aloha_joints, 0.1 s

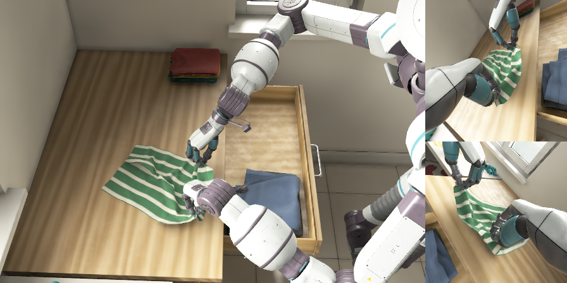R joints 89 51 -90 111 42 -50 48, 697 -126 225, 4 0 -100, 90 44 3, 0, tips 25 55 151, 34 68 154, 6 65 152. L joints 51 28 -31 102 52 -75 -19, 712 88 225, 5 -1 -100, -57 82 -4, 0, tips 21 -56 150, 29 -68 154, 6 -64 152. Torso joints 495. Base. Camera 682 1061 1618, -1 -67 -74, -100 1 1
[0.895, 0.491, -0.536, 1.775, 0.912, -1.302, -0.338, 0.00, 0.021, -0.056, 0.150, 0.029, -0.068, 0.154, 0.006, -0.064, 0.152, 1.561, 0.887, -1.573, 1.933, 0.732, -0.881, 0.841, 0.00, 0.025, 0.055, 0.151, 0.034, 0.068, 0.154, 0.006, 0.065, 0.152, 0.495, 0.000, 0.000, 0.000]

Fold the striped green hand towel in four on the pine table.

[0.924, 0.478, -0.520, 1.787, 0.901, -1.334, -0.323, 0.00, 0.025, -0.078, 0.140, 0.029, -0.049, 0.145, 0.007, -0.059, 0.149, 1.603, 0.894, -1.569, 1.942, 0.760, -0.891, 0.817, 0.00, 0.025, 0.078, 0.140, 0.029, 0.048, 0.145, 0.007, 0.061, 0.149, 0.495, 0.000, 0.000, 0.000]
